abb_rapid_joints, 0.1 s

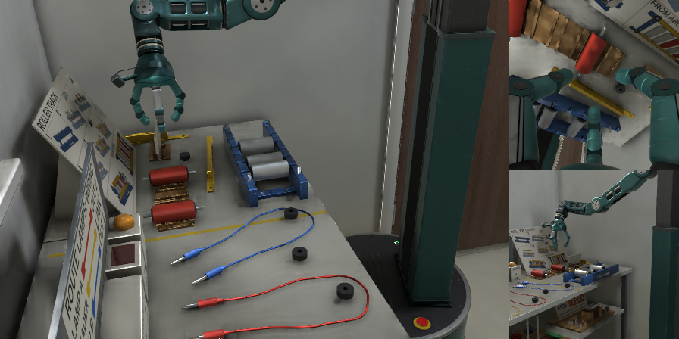R joints -13 50 44 40 -94 90, 593 196 171, 0 0 -100, 27 -96 0, 61, tips 0 -38 153, 34 19 153, -34 20 152. Torso joints 698. Base. Camera 277 1278 603, 8 -88 -46, -100 -7 -5
MoveAbsJ [-13.5,50.0,43.6,40.0,-94.2,90.5], vmax, fine, tool0;
g_MoveTo 60.8;
Set_thumb [0.0,-38.3,152.6];
Set_index [33.5,19.4,152.8];
Set_middle [-33.8,19.5,152.2];
Set_torso [698.4];
Set_base [0.0,0.0,0.0];

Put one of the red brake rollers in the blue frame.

MoveAbsJ [-13.5,49.8,44.7,40.1,-94.9,91.0], vmax, fine, tool0;
g_MoveTo 60.4;
Set_thumb [0.0,-38.6,152.6];
Set_index [33.1,19.7,153.1];
Set_middle [-33.6,19.3,152.1];
Set_torso [674.2];
